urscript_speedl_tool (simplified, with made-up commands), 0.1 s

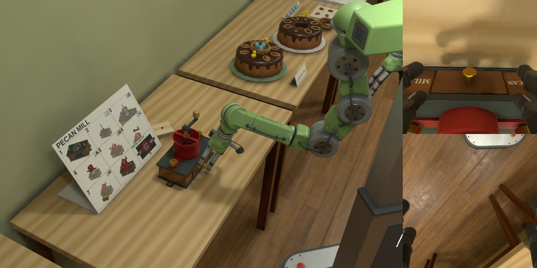R 742 996 1480, 0 100 0, -97 0 -23, 126, tips 18 -74 147, 18 74 147, -18 74 147, -18 -74 147. L 49 1173 1252, -29 94 15, -48 0 -88, 101, tips 18 59 147, 18 -58 147, -18 -59 147, -18 59 147. Base. Camera 2078, 1 64 77, 100 -1 0

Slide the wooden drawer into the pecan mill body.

right: speedl(in_tool([0.002, -0.004, 0.000, 0.00, 0.00, 0.00]), a=5)
right: rq_move(0)
right: set_thumb([0.000, 0.000, 0.000])
right: set_index([0.000, 0.000, 0.000])
right: set_middle([0.000, 0.000, 0.000])
right: set_ring([0.000, 0.000, 0.000])
left: speedl(in_tool([0.007, 0.001, -0.182, 0.00, 0.00, 0.00]), a=5)
left: rq_move(34)
left: set_thumb([0.000, 0.000, 0.000])
left: set_index([0.000, 0.000, 0.000])
left: set_middle([0.000, 0.000, 0.000])
left: set_ring([0.000, 0.000, 0.000])
set_base([0.000, 0.000, 0.00])
